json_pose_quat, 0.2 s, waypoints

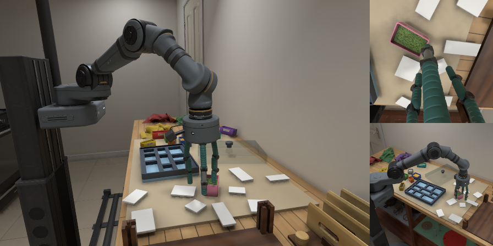R 507 -426 74, 2 3 -100, 78 -63 0, 68. Base. Camera 359 -1012 396, 16 96 -23, 98 -18 -3
{"arm": {"position": [0.507, -0.426, 0.074], "rotation": [0.008, -0.901, -0.432, -0.017], "gripper": 0.068}, "base": [0.000, 0.000, 0.000]}

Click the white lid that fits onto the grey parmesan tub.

{"arm": {"position": [0.485, -0.446, 0.071], "rotation": [0.001, -0.869, -0.494, -0.005]}}
